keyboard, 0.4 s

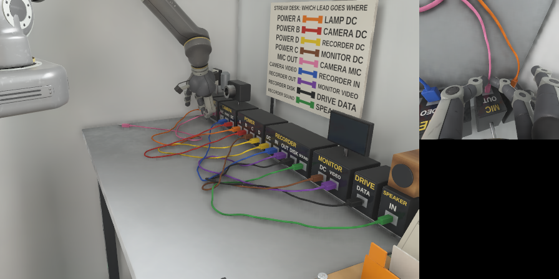R -16 363 1313, 9 92 37, -45 -29 84, 0, tips 0 -13 176, 30 96 176, 0 10 177, -30 96 176. Base. Camera 1267, 0 34 94, 100 0 0

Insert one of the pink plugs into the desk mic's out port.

> a4 s2 x1
